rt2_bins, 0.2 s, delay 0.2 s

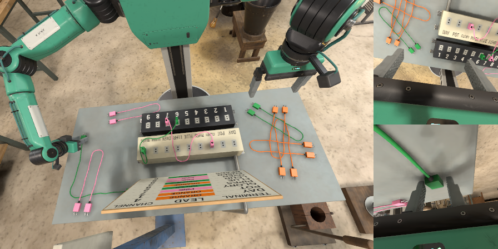R 437 -534 18, -62 14 -77, -23 -97 1, 38. L 545 277 416, 0 0 -100, 0 -100 0, 110. Camera 818 36 818, -44 -2 -90, 9 99 -7

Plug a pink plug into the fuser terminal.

0 138 126 143 127 129 145 167 128 128 128 128 128 128 0
